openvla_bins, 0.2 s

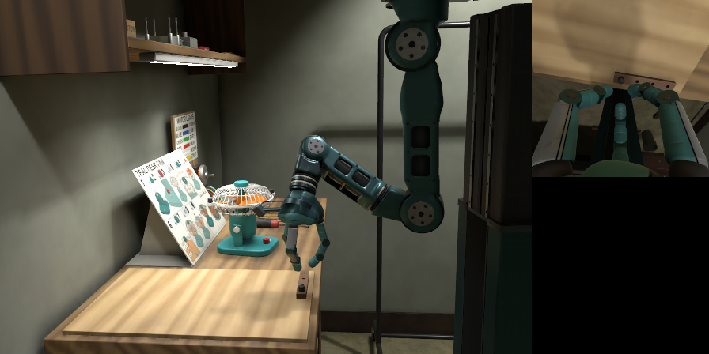R 80 186 1159, 3 98 19, 47 -18 87, 28, tips 0 -22 152, 19 11 153, -19 11 152. Base. Camera 495, -3 -98 -19

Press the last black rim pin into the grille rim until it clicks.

128 128 128 129 128 127 48 128 128 128 128 128 128 128 128 128 128 128 128
